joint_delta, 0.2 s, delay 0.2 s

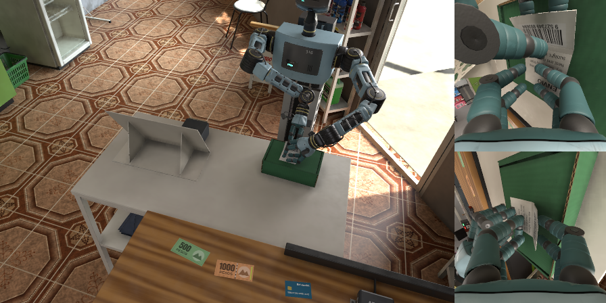R joints 96 -6 -108 86 50 -74 -80, 524 124 960, 70 6 -71, -70 -6 -71, 20, tips 19 -18 131, 19 18 131, -19 18 131, -19 -18 131. L joints 77 38 -82 66 119 -65 -68, 595 124 951, 7 -67 -74, -6 74 -67, 12, tips 18 14 131, 19 -14 131, -19 -14 131, -19 13 131. Torso joints 701. Base. Camera 1732 354 2022, -66 -31 -68, -44 90 2

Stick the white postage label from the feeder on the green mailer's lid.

R516511513571504455536499t500500500i500501500m500500500r500500499 L495495499491500498492512t500512503i500500500m500499500r500513503 B500500500
